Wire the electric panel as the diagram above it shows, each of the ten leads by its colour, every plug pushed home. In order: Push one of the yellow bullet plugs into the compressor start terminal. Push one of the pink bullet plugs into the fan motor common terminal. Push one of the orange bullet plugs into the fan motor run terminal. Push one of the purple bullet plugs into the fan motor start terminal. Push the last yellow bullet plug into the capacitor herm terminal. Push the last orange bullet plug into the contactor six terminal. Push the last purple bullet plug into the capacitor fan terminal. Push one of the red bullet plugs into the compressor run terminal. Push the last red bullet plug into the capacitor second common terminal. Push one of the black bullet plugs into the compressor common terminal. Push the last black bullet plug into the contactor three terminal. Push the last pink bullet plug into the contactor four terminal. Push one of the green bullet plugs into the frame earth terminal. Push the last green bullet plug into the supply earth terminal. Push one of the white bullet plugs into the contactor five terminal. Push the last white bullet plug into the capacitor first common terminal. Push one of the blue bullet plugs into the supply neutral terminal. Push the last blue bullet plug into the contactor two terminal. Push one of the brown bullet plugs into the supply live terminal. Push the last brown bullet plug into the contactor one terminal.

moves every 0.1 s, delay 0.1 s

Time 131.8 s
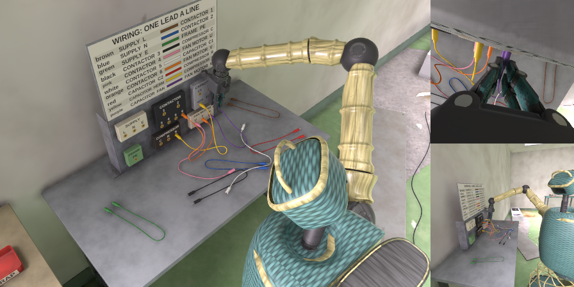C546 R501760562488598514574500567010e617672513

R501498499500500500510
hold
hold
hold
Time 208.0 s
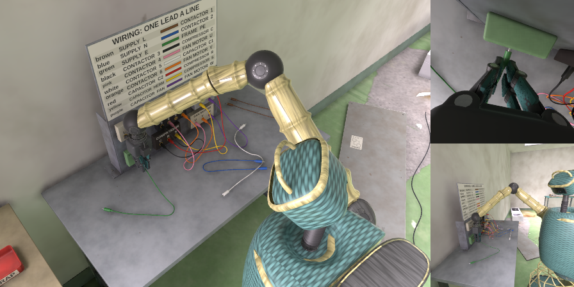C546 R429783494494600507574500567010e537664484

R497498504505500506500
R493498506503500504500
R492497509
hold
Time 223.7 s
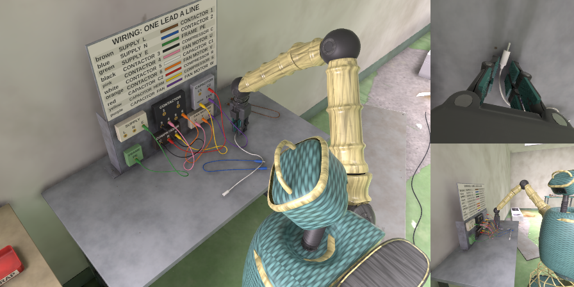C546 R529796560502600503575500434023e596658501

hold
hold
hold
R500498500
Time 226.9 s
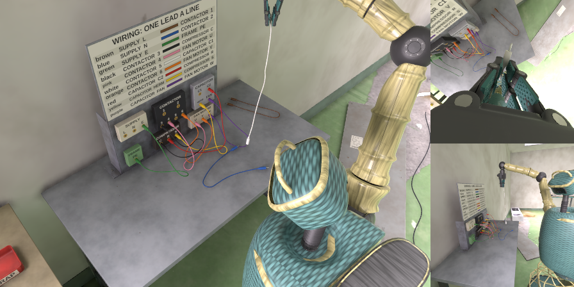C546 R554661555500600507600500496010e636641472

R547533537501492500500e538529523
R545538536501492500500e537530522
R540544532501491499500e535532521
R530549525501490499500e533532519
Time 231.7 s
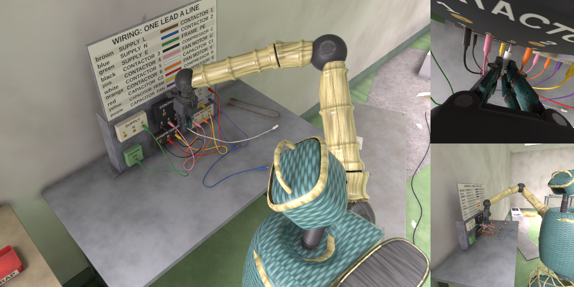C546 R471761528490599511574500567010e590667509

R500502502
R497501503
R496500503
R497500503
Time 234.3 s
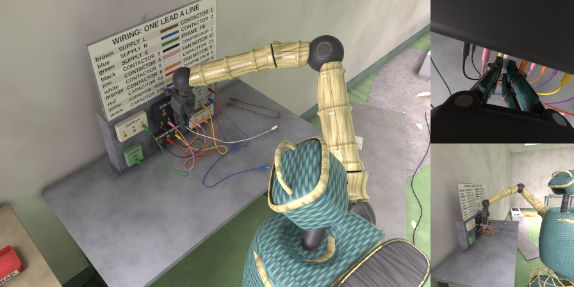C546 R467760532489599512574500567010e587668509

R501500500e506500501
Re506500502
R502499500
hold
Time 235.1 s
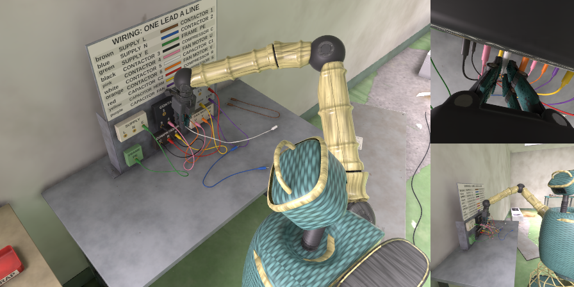C546 R468760532487598513574501567021e590668510

hold
R500494497
R504483494
R514477485
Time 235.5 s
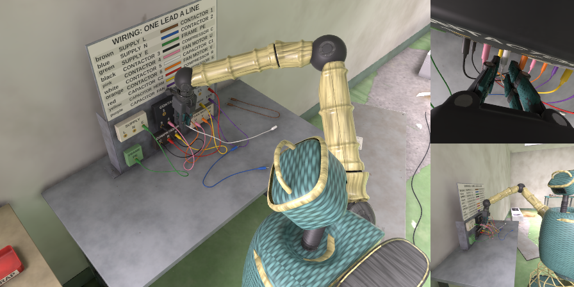C546 R469756530487598514575500567020e591666508

R529481471e530484489
R543489473500506499527e539485488
R554494489499516499500e544487488
R559499507497525498500e545491489
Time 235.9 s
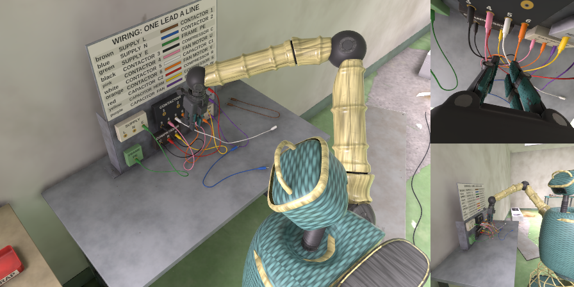C546 R489751522490598515584500554048e607660503

R560502520496530498500e541495491
R558504528496532498500e538498492
R557503530497533498500e537499492
R558506530497533498500e536501493
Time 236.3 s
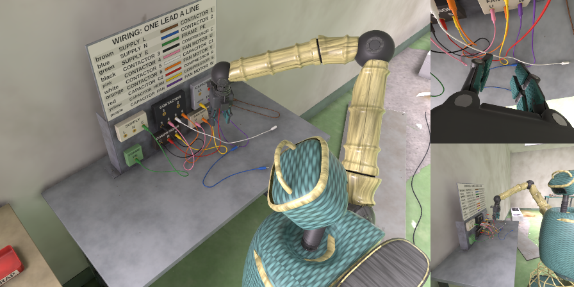C546 R511753532497599513599501516047e625658499

R558510530497533499500e535504494
R555517529497532499500e531506496
R552526527497529499500e526509498
R549533526497528500500e524511500
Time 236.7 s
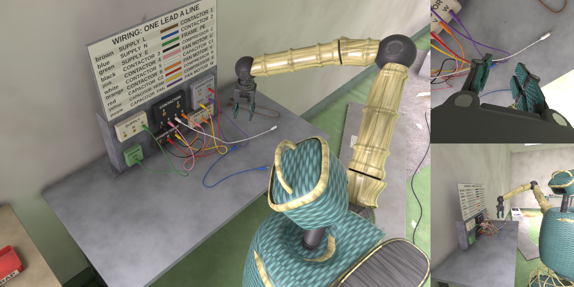C546 R538762545502600508594501465047e639661497

R548536525498528500500e522512502
R547536525498527500500e521513503
R546535524498526500500e520514503
R540530521499523500500e517512502
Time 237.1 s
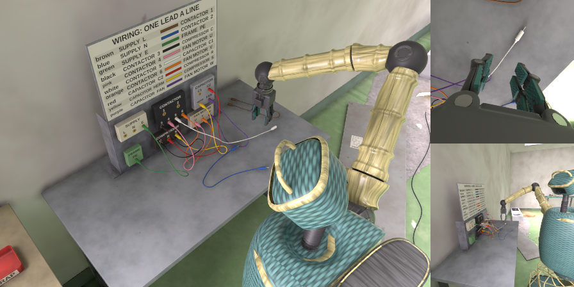C546 R556775554503600503576500435047e650668498

R529523516499517501500
R517514509500511500500
R508506503
R502500500
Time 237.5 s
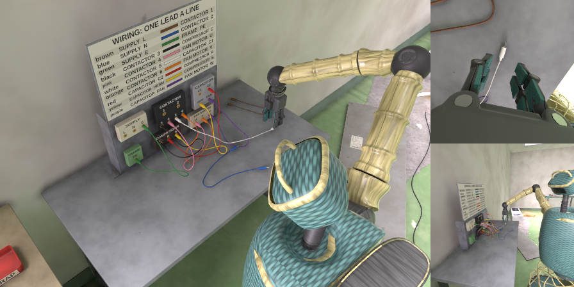C546 R565782558503600502563500422047e653670498

hold
R500499500500500500500
R499505500500500500476
R497513500500501500500
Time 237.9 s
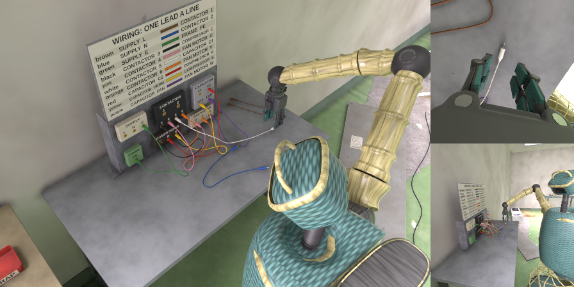C546 R565783559503600502563500422043e653670498

R496521500e492506509
R496525501500501500500e492508511
R498522501e493507509
R499517500500501500500e495505507
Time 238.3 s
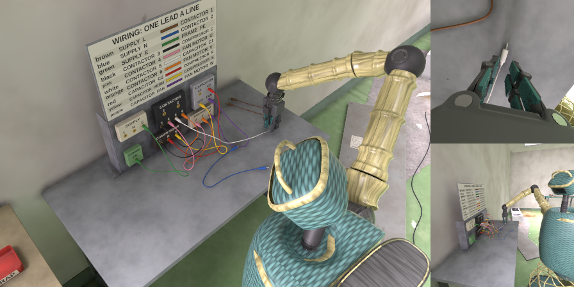C546 R564793559503600502561500421023e649673503

R499511499
R500507499
hold
hold
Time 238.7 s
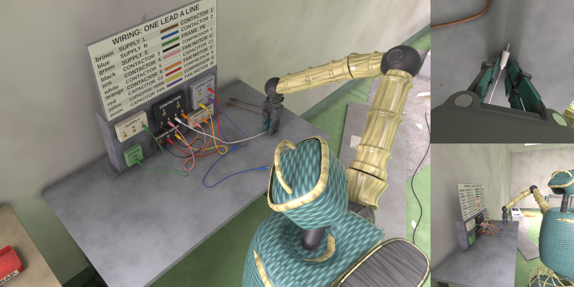C546 R564796559503600502561500421023e648674504

R499500500500500500476
hold
hold
R500500499
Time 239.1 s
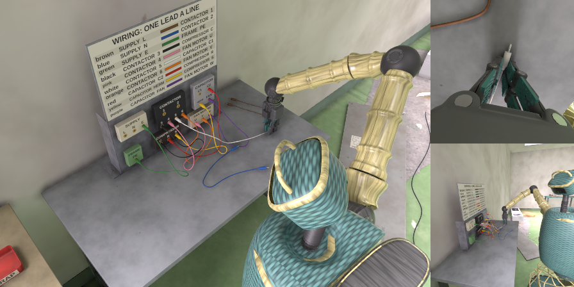C546 R564796559503600502561500421010e648674504

R500498499
R500487499
R497474499500498500500e507493491
R485462494501487500500e505493492
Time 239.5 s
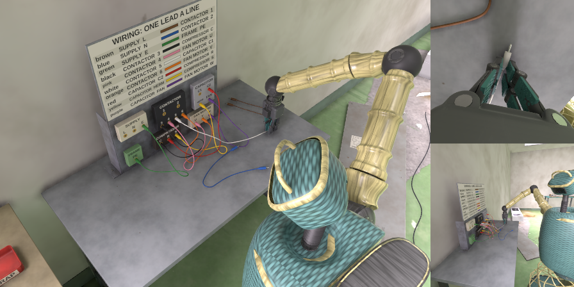C546 R563789559502600502564500423010e649672502

R471458488500475500500e498493495
R460459483500467500500e490494499
R456461481500462500500e487496503
R454462481500460500500e484497505
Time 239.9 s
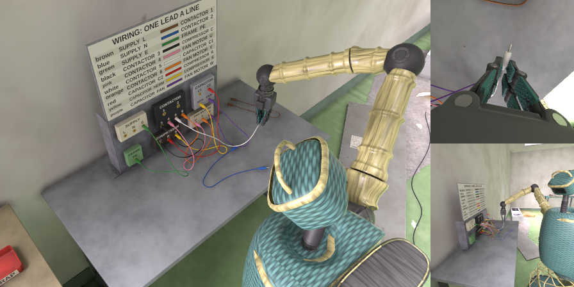C546 R545771552502600504594500465010e646669501

R453462481500459500500e481497506
R453462480500459500500e479497506
R453461481500460500500e477497506
R452462480499460500500e474497507
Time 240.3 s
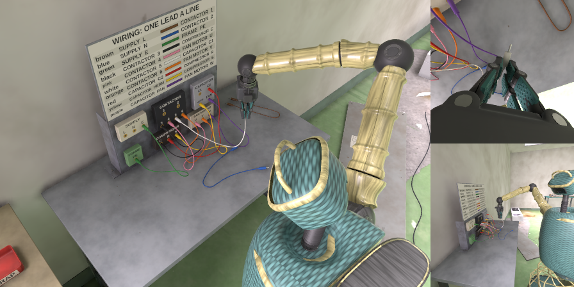C546 R527756545500600504598499517010e637667503

R452464482499461501500e471497507
R453472492500466501500e467499508
R456483502500474501500e464502510
R465495512500485500500e468504510
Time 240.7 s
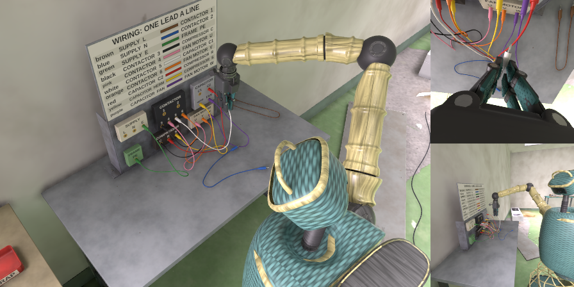C546 R505744542498600503576500565010e623667507

R477504516
R489504511500499501500
hold
hold
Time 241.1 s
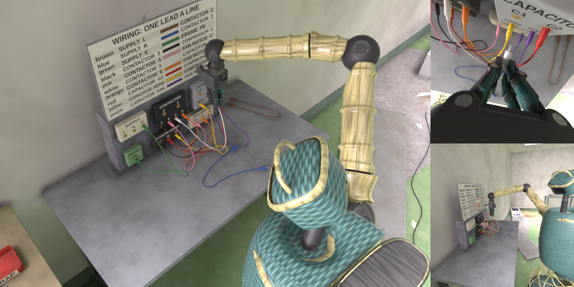C546 R501745546498600502574500567010e616668509

hold
hold
hold
R494503505
R487505510501500501500
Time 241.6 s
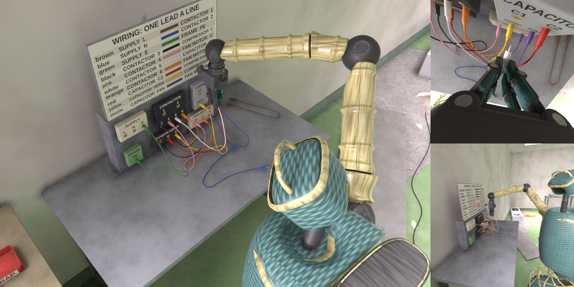C546 R501745546498600503574500567010e615668510

R486504510
R491501507
R494499506
R494500506
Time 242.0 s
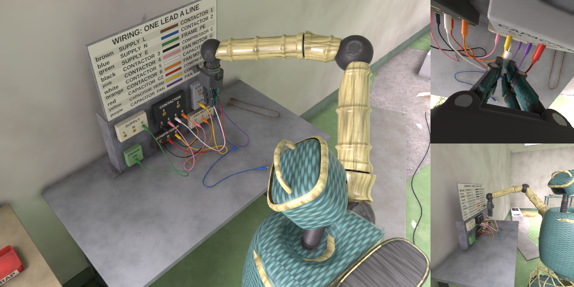C546 R496746550497600503574500567010e610669511

R494500506e495504503
R493499505
R495499504
hold
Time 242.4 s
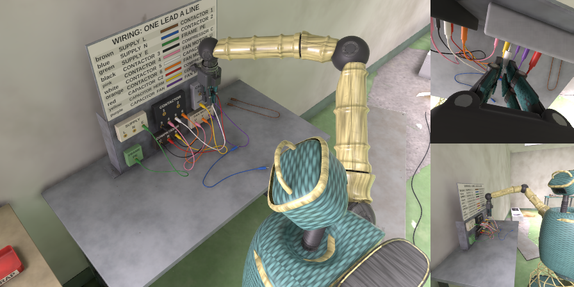C546 R494746551498600502574500567010e608670512

hold
R499500500502500502500
R502500496
R502501495
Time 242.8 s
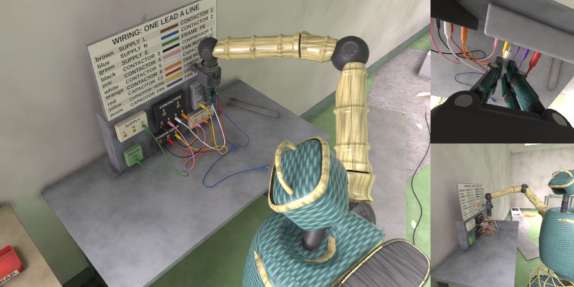C546 R494747551497600504574500567010e610669511

R502502498
R501502501
R499501503
R497500503
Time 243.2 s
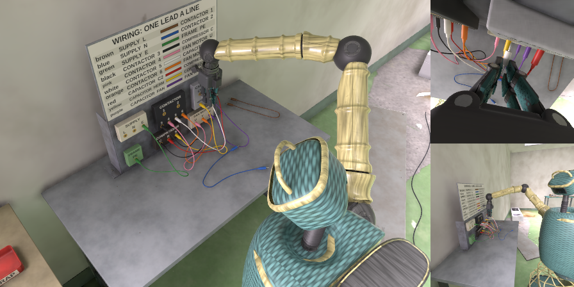C546 R495747551496600504574500567010e610669511

R496500502
R497499502
R498499502
R497499501
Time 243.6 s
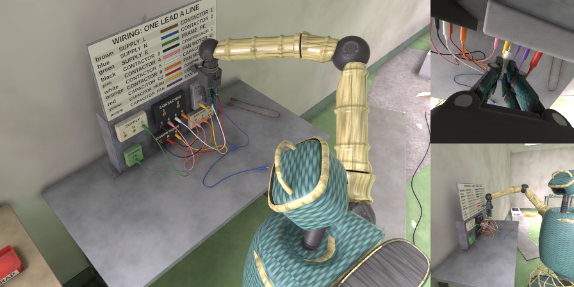C546 R494747552497600503574500567010e609670511

hold
hold
R500499499
R502499497
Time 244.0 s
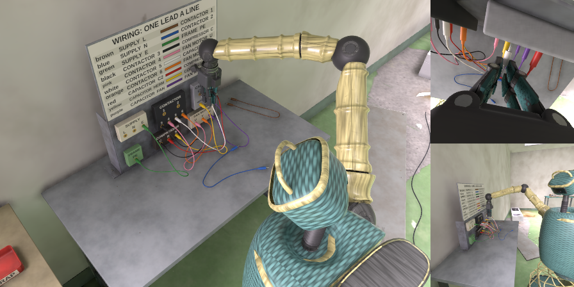C546 R494747551497600504574500567010e609669511

R502498497
R501496498
hold
R500499500
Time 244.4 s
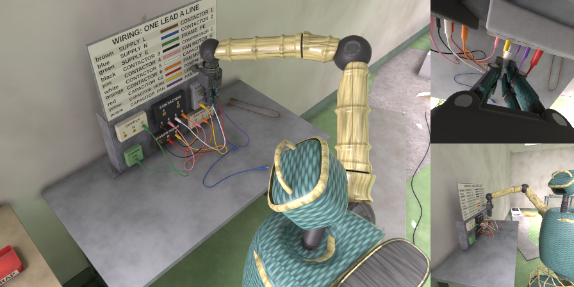C546 R495746551496600504574500567010e610669511

hold
hold
hold
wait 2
R499500498e499502502
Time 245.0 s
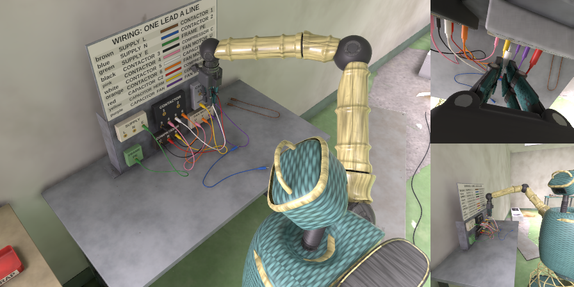C546 R495746551496600504574500567010e610669511

Re499502502
R499500499
hold
hold
R499499501
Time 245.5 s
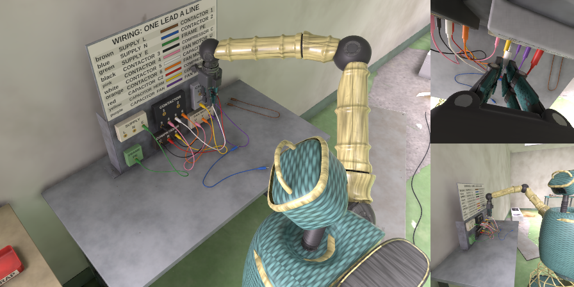C546 R495747550496600504574500567010e610669511

R498499501
R498499502
R497499503
R497499503
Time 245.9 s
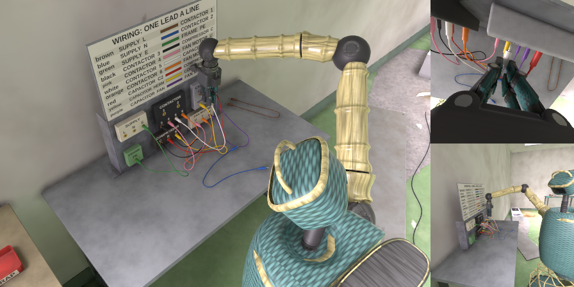C546 R494746552496600504574500567010e609669511

R497500502
hold
hold
R496499503501500501500
R493499506502500502500
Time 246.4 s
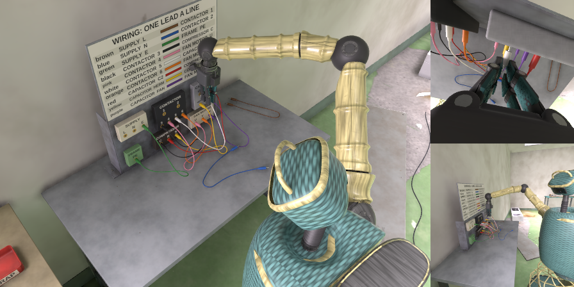C546 R493746552496600504574500567010e608669511

R492498508
R492498508
R493499507
hold
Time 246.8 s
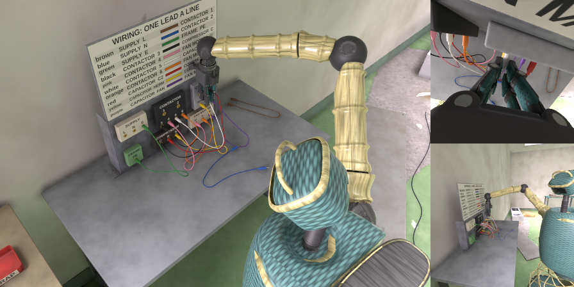C546 R492746554496600504574500567010e606670511

R495500504
hold
R496500504
R498500501
R500500499
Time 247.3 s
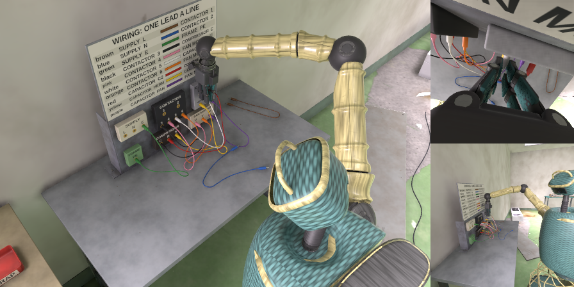C546 R492746554496600504574500567010e606669511

R500500499
R500500499
R501499499e503502502
Re503502502
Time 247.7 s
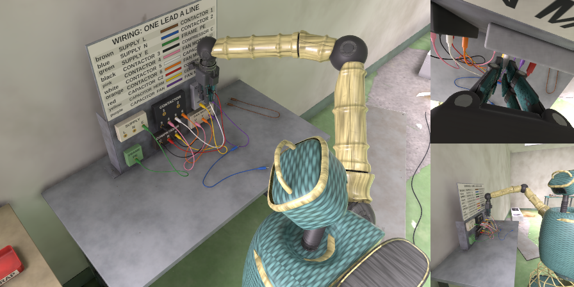C546 R492746554495600505574500567010e607669511

hold
R501499499501501500510
hold
R500499499500500500500
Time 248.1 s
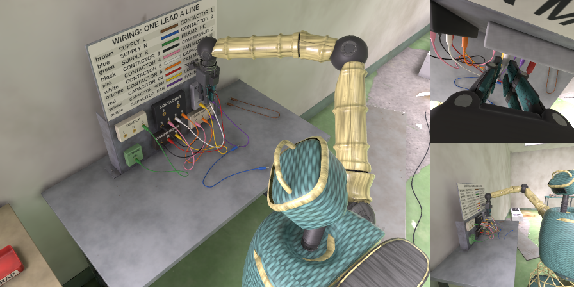C546 R492746553495600506575500567020e608669511

hold
R500499499
R502488495
R507478490
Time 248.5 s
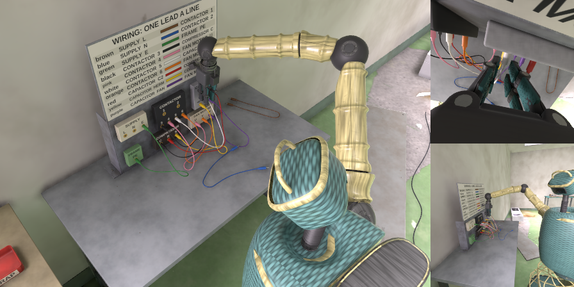C546 R493744553495600506574500567020e608669511

R520479477500501500500e526490490
R534488464500504500528e539491487
R540503459500517500500e541488482
R538516460499530499500e533485479
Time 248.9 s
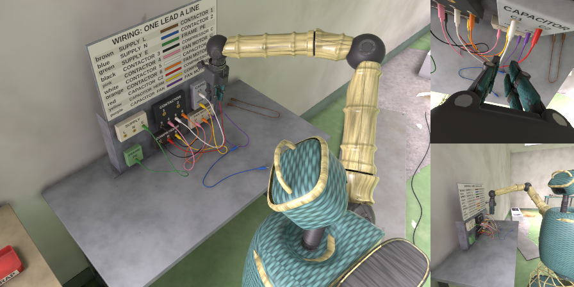C546 R505740540495600507581500558032e623664504

R533526464498540499500e521483479
R530532469498545499500e512481479
R530534472498547499500e507481479
R529533473498547499500e503480477
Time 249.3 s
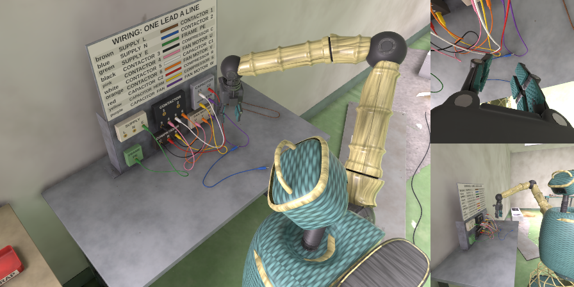C546 R518753526500600507600500498048e629656495

R528533472498546500500e500479476
R527533472498546500500e496479475
R527533472499546500500e492478474
R527533472499546500500e488478473
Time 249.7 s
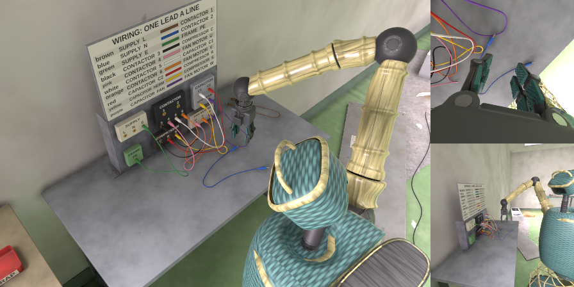C546 R531767514503600504575500434048e628647484

R527532472499546500500e484477473
R526530474499544500500e480479474
R520523479499534500500e481483479
R514517485499524500500e485489485
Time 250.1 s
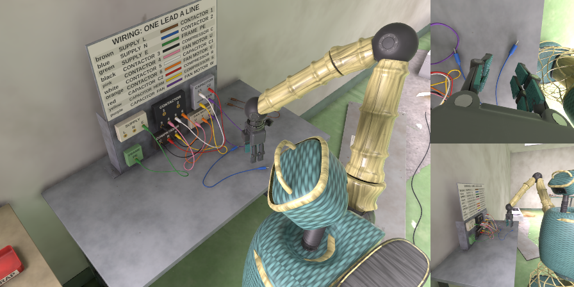C546 R541780503504600501522500403048e620638473

R507509493500513500500e492495492
R502502498e498498498
Re500499500
hold
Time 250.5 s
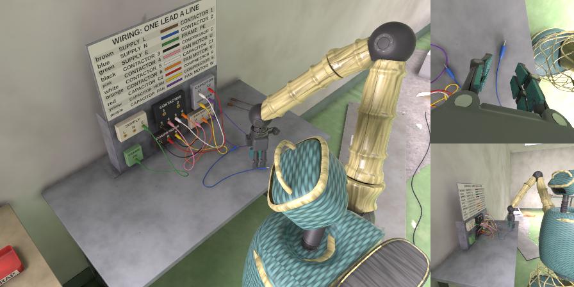C546 R543782501504600501511500401048e617636471

hold
R500500500
hold
R501500500
hold
R500500500
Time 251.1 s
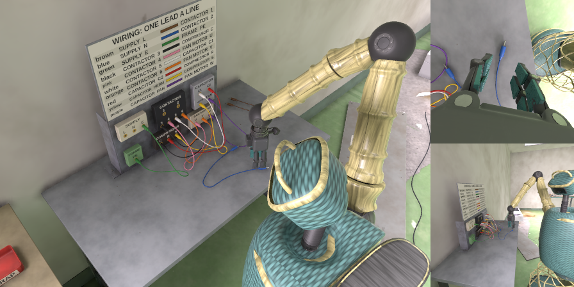C546 R543782501504600500511500401048e618636471

hold
hold
R500509501500500500475e486498499
R500518501e471496498
R500523502e464496498
